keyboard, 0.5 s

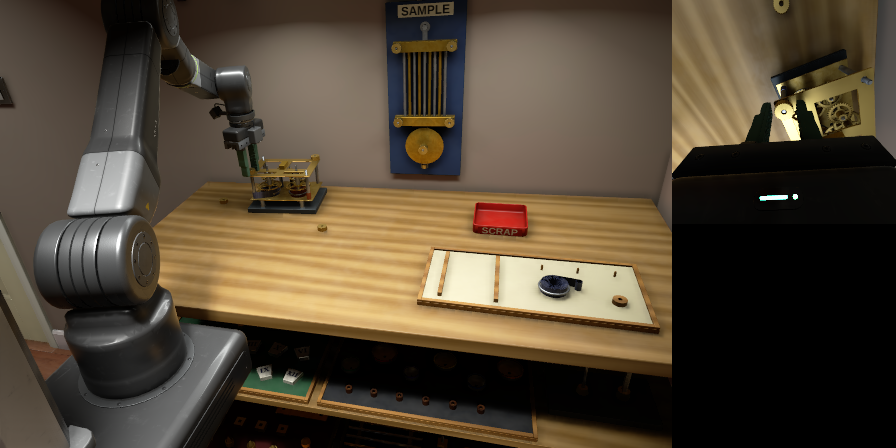R -262 471 1213, 0 100 0, 46 0 89, 30. Base. Camera 592, -4 47 88, 100 8 0

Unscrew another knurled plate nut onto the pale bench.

> q1 x30
